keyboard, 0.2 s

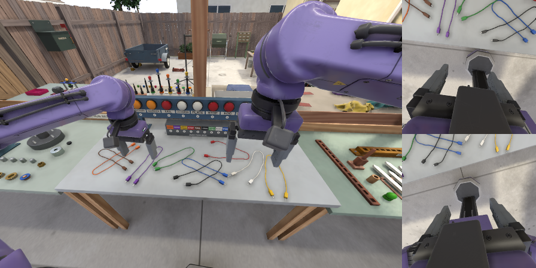R 118 239 202, 0 100 0, 99 0 -13, 94. L -211 345 310, 0 100 0, 99 0 -13, 94. Base. Head 7 40. Camera 647, 0 64 76, 100 0 0

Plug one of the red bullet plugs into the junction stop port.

B 57 1 2.1
